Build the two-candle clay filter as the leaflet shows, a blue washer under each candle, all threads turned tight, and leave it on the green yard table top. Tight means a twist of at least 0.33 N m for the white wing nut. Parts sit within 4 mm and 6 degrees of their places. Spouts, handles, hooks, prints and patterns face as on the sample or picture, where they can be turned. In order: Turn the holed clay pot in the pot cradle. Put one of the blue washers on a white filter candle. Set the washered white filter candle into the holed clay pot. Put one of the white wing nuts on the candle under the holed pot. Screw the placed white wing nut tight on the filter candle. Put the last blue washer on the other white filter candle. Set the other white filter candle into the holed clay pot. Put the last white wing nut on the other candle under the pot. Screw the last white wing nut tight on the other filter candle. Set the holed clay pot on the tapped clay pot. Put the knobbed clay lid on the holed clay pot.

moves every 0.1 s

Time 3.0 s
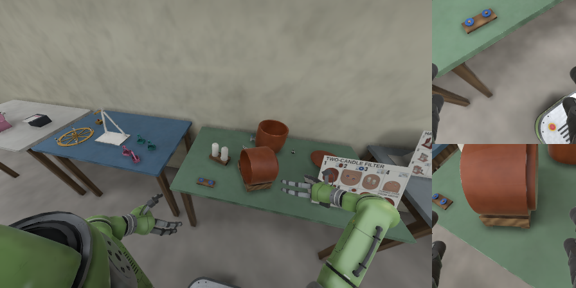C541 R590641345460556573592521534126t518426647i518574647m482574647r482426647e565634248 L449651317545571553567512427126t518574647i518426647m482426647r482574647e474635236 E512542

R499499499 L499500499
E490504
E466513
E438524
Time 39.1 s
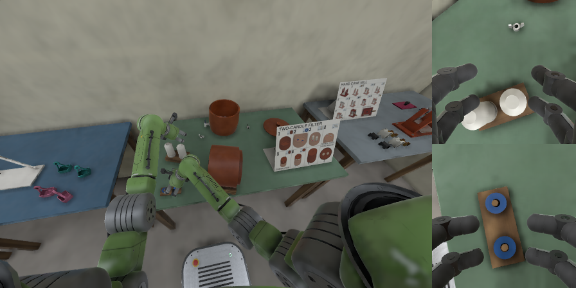C550 R440684334447585503506500600041t518471630i518528630m482528630r482472630e526636276 L448645391516580558586517452053t518534647i518465647m482466647r482535647e445604279 E490550

hold
hold
R501505499
R501511499
R501515499
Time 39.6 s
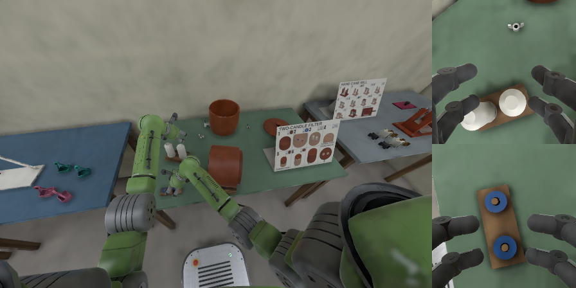C550 R440687334448585503506500600041t518471630i518528630m482528630r482472630e526636276 L448645391516580558586517452053t518534647i518465647m482466647r482535647e446604279 E490550

R501516500
R501516500
R501515499
R501510499
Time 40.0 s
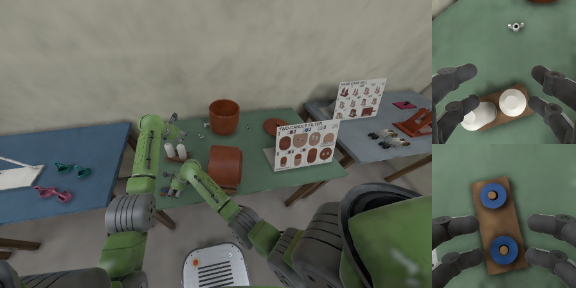C550 R440693335448585503506500600041t518471630i518528630m482528630r482472630e526637276 L448645391516580558586517452053t518534647i518465647m482466647r482535647e446604279 E490550

R501506499
R500502499
hold
hold
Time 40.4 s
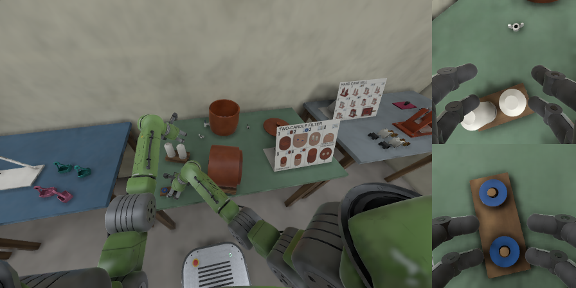C550 R440696334447585503506500600041t518471630i518528630m482528630r482472630e526637276 L448645391516580558586517452053t518534647i518465647m482466647r482535647e446604279 E490550

hold
Rt500507500i500495500m500495500r500505500
hold
Ri500495500m500495500r500505500
Ri500495500m500495500r500505500
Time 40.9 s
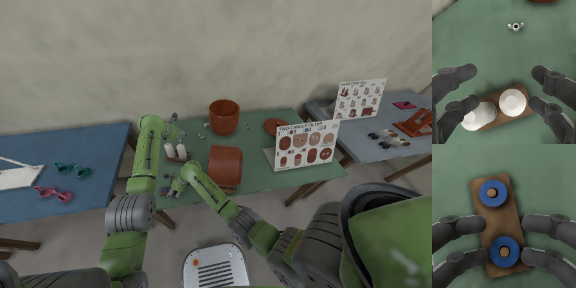C550 R440695334447585503506500600030t518478630i518523630m482523630r482477630e526637276 L448645391516580558586517452053t518534647i518465647m482466647r482535647e446604279 E490550

Ri500495500m500495500r500505500
Rt500501500i500495500m500495500r500505500
Rt500502500i500495500m500495500r500505500
Rt500503500i500495500m500501500r500500499
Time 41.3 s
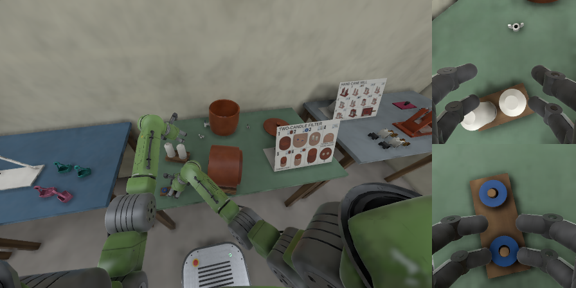C550 R440695334447585504506500600022t518479630i518518630m482520631r482480631e526637276 L448645391516580558586517452053t518534647i518465647m482466647r482535647e445604279 E490550

R501500499t500504500i500495500m500500499r500500499
Rt500504500i500495500m500500499
Rt500504500i500495500
Rt500503500i500495500
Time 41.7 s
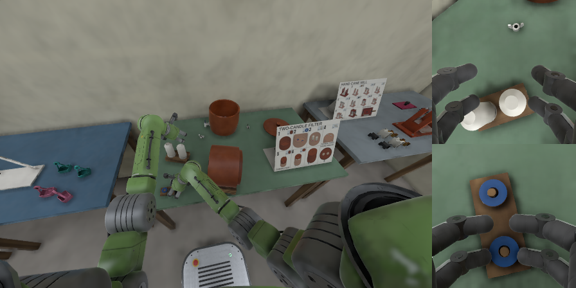C550 R440696334447585503506500600012t518484630i518512630m482520630r482479630e526637276 L448645391516580558586517452053t518534647i518465647m482466647r482535647e446604279 E490550

Rt500503500i500495500
Rt500503500i500495500
Rt500503500i500495500
Rt500503500i500496500
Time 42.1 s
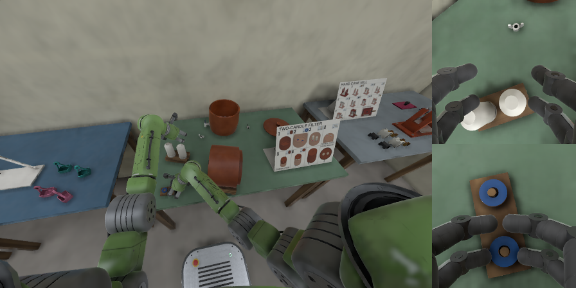C550 R440696334447585503506500600002t518488630i518506631m482520630r482479630e526637276 L448645391516580558586517452053t518534647i518465647m482466647r482535647e446604279 E490550

Rt500503500i500497500
Rt500503500
Rt500503500
Rt500503500
Rt500503500
Rt500503500
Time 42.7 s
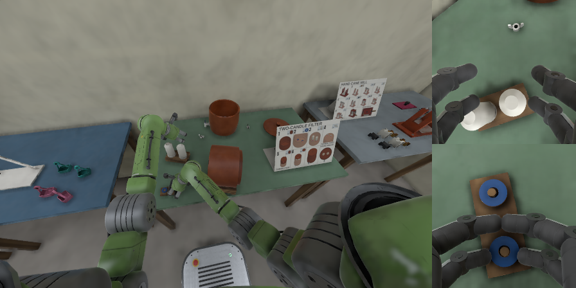C550 R440696334447585503506500600000t518492631i518505631m482520630r482479630e526637276 L448645391516580558586517452053t518534647i518465647m482466647r482535647e446604279 E490550

Rt500504499
Rt500502499
Rt500500498i500495497m500497499r500503499
Rt500500498i500495497
hold
Rm500497499
Rt500502499
hold
hold
hold
hold
hold
Rt500501499
Ri500497498
hold
hold
hold
Ri500498499
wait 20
R501498500
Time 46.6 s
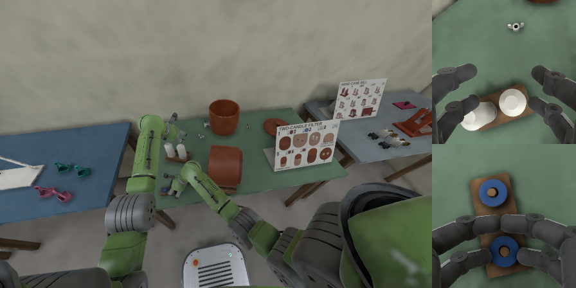C550 R440696334447585503506500600000t518491630i518504630m482520630r482479630e526637276 L448645391516580558586517452053t518534647i518465647m482466647r482535647e446604279 E490550

R501496500
R500493499
R500490499
R501487499t500501499
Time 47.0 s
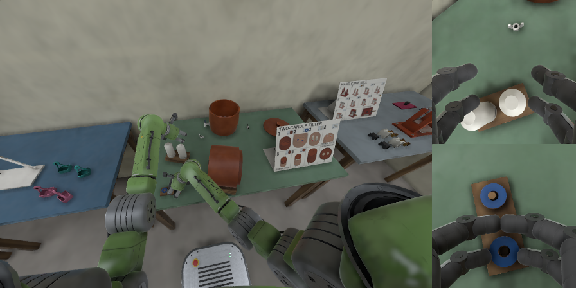C550 R440692335447585504506500600000t518491630i518504630m482520630r482479630e526637276 L448645391516580558586517452053t518534647i518465647m482466647r482535647e446604279 E490550

R501485499
R500485499
R500487499502497500500 L501499499500499499500
R501492499512481499500 L501499499499494496500
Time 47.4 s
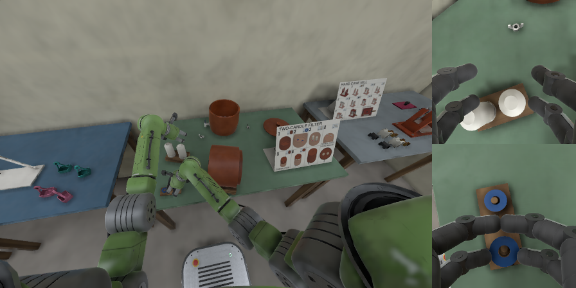C550 R440687334447585504502497600000t518491630i518504630m482520630r482479630e526636276 L448645391516580558587516454053t518534647i518465647m482466647r482535647e445604279 E490550

R501497500523463499500 L500499499498488492500
R500499499528454498500 L501499499497486490500
R500499499530452498500 L501499499497485489500
R500499499530452498500 L501498499497485489500
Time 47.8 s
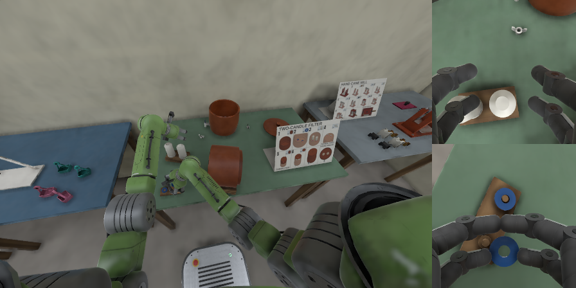C550 R440687334447585504442461572000t518491630i518504630m482520630r482479630e526637276 L448645391516580558596501472053t518534647i518465647m482466647r482535647e446603278 E490550

R501500499530452498500 L500499498497485489500
R501499500530452498500 L501499499497485489500
R501500499530452498500 L501500499497485489500
R500499499530451498500 L501499499497485490500
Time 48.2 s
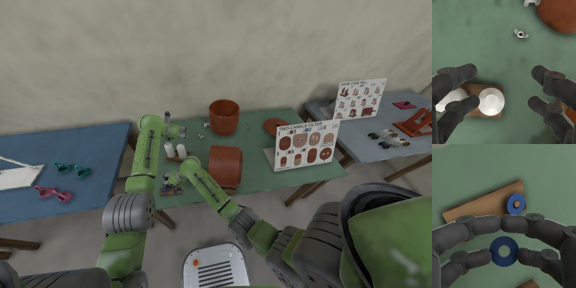C550 R440687334447585504415447498000t518491630i518504630m482520630r482479630e526638276 L448645391516580558599484494053t518534647i518465647m482466647r482535647e446602278 E490550

R501500499530452498500 L500499499497485490500
R501499500530452498500e500500501 L501499499498486489500e500504501
R502498500528455498500e499498501 L501500499498487490500e500508502
R505489502520469499500 L500503501499491495500
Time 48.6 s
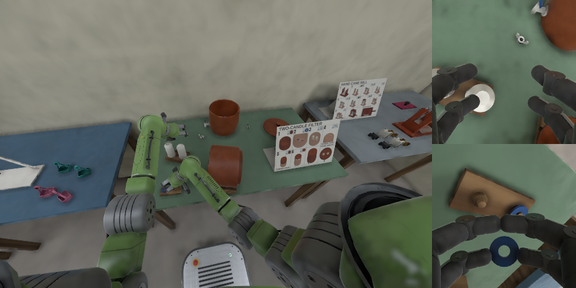C550 R440686335447585503439465429000t518491630i518504630m482520630r482479630e526639276 L448645392516580558594470514053t518534647i518465647m482466647r482535647e446603278 E490550

R511479504510484500500 L498507503500495500500
R518467506506490501500 L498512505500497504500
R522459508505490502500 L498515505501497506500
R525454510506489502500 L498515504500496506500
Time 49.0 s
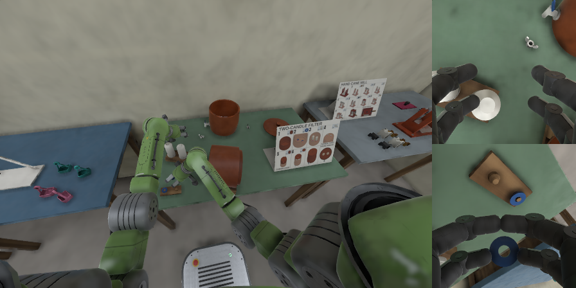C550 R448672338445583503452471417000t518491630i518504630m482520630r482479630e528637276 L447651394509580559595475519053t518534647i518465647m482466647r482535647e446605279 E490550

R527453510507489502500 L498513501499495506500
R529455511508488502500 L498510499498494506500
R530456513508488502500 L499509495497494506500
R532460517508487503500 L500506493496493506500
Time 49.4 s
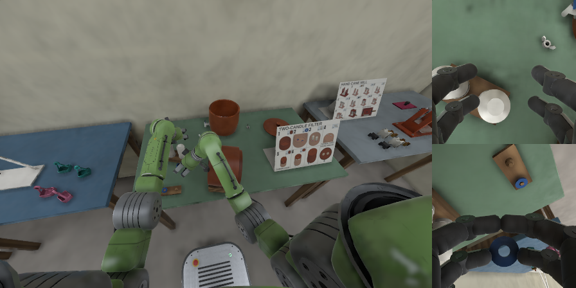C550 R460653343441581503468481407000t518491630i518504630m482520630r482479630e531634279 L445656393497582556595484528053t518534647i518465647m482466647r482535647e448606280 E490550

R535464521508486505500 L502505492495492507500
R536470523509485506500 L503505491493491507500
R535475523509486505500 L504505490492491506500
R529481520507488504500 L504504491493492505500
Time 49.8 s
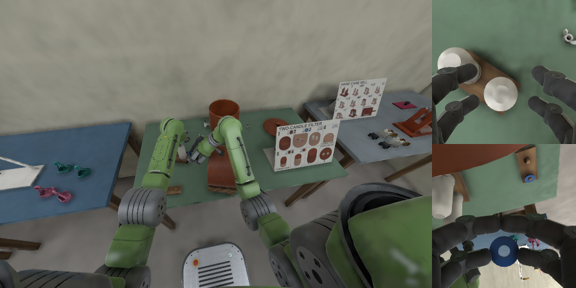C550 R474641353435576500489491401000t518491630i518504630m482520630r482479630e535630286 L446658390483587547591496541053t518534647i518465647m482466647r482535647e452604282 E490550

R521486515505491504500e504493512 L504503492494494503500e506499509
R510492508503495502500 L502501495496497502500
R503496502
R500499498500500500500
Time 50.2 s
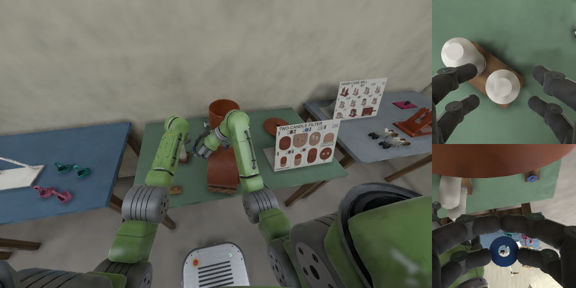C550 R478638356433574499496495400000t518491630i518504630m482520630r482479630e537627290 L446659388479588542590500544053t518534647i518465647m482466647r482535647e453603284 E490550

hold
hold
hold
R499500499
hold
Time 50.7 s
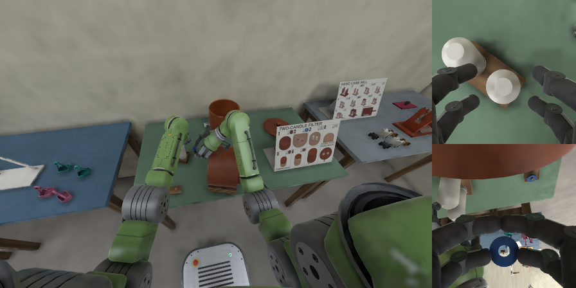C550 R478639356433574499496494400000t518491630i518504630m482520630r482479630e537627290 L446659388479588542590500544053t518534647i518465647m482466647r482535647e453603284 E490550

R499500499
hold
Rt500502500
Ri500497499
hold
hold
hold
hold
hold
hold
Ri500498498
hold
Rt500501499
hold
hold
hold
hold
hold
hold
hold
hold
hold
hold
hold
hold
hold
hold
hold
hold
hold
hold
hold
Rt500502499
Ri500497499
hold
hold
hold
hold
Rt500501499
hold
Ri500498498
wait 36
Re500499501 L500506498e500507501
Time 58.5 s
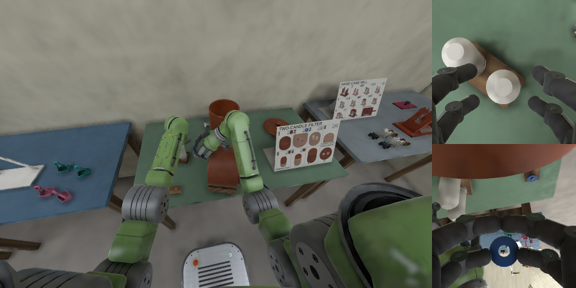C550 R477639356433574499496494400000t518491630i518504630m482520630r482479630e537627290 L446659388479588542590500544053t518534647i518465647m482466647r482535647e453603284 E490550

Re500498501 L500514498500499500500e500513501
L500523498
L500525499
L500525499
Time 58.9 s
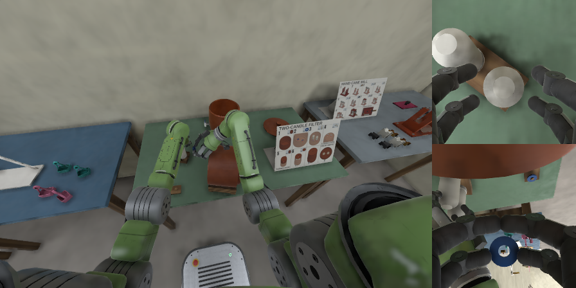C550 R477638356433574499496494400000t518491630i518504630m482520630r482479630e537626290 L446666388479588542589500545053t518534647i518465647m482466647r482535647e453608285 E490550

L500521499
L500515499
L500509499
L500503499
